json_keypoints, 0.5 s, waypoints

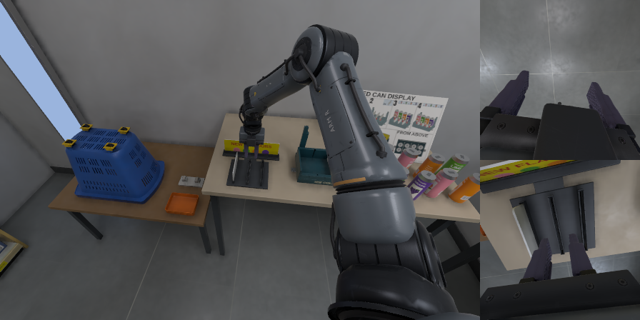R 360 -698 920, -1 0 -100, -98 -22 1, 30. L 584 153 746, 0 0 -100, 0 -100 0, 94. Base. Head -70 45. Camera 187 -77 1524, 24 -67 -71, -94 -34 0
{"right": {"points": [360.8, -698.5, 1039.6, 384.4, -693.0, 919.5, 336.0, -703.8, 919.7]}, "left": {"points": [584.1, 152.7, 865.9, 584.1, 95.8, 745.8, 584.1, 209.8, 745.9]}, "base": [0.0, 0.0, 0.000], "head": [-1.227, 0.784]}

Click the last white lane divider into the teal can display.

{"right": {"points": [423.9, -675.8, 1021.8, 447.9, -670.1, 901.8, 399.6, -681.0, 901.8]}, "left": {"points": [584.3, 152.9, 865.9, 584.3, 95.9, 745.9, 584.3, 209.9, 745.9]}, "base": [0.0, 0.1, 0.000]}
